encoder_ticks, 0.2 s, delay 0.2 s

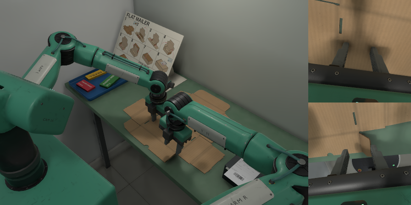R joints 96 27 -96 111 -87 79 -90, 500 -29 71, 2 10 -100, -11 -99 -10, 47. L joints 103 29 -116 94 100 -70 55, 606 130 15, 0 0 -100, -11 -99 0, 46. Torso joints 516. Base. Camera -17 -411 826, 57 51 -65, 65 -76 -3
3135,2352,956,3308,1058,2952,1026,47,3216,2376,731,3123,3190,1251,2671,46,516,0,0,2048

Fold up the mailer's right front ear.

3091,2317,960,3277,1019,2849,1028,43,3205,2372,729,3115,3190,1258,2667,46,511,0,0,2049
